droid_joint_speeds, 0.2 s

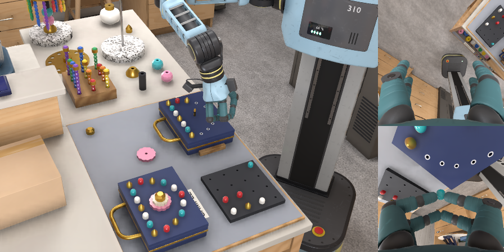R joints 89 63 -92 111 -76 74 40, 439 -186 106, -3 34 -94, -99 -10 -1, 8, tips 19 -12 108, 19 12 108, -19 6 108, -19 -6 108. L joints 145 39 -125 85 -51 98 -55, 474 234 343, 0 0 -100, 0 -100 0, 112, tips 19 66 131, 19 -66 131, -19 -66 131, -19 66 131. Torso joints 619. Base. Camera 1408 128 920, -71 -31 -64, -42 90 3

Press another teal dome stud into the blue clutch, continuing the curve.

[-0.06, 0.83, 0.04, 0.50, 0.05, 0.09, -0.35, 1.00, 0.000, 0.007, -0.001, 0.000, -0.007, 0.000, 0.000, 0.000, 0.000, 0.000, 0.008, -0.003, 0.00, 0.00, 0.00, 0.00, 0.00, 0.00, 0.00, 0.00, 0.000, 0.000, 0.000, 0.000, 0.000, 0.000, 0.000, 0.000, 0.000, 0.000, 0.000, 0.000, 0.000, 0.000, 0.000, 0.00]
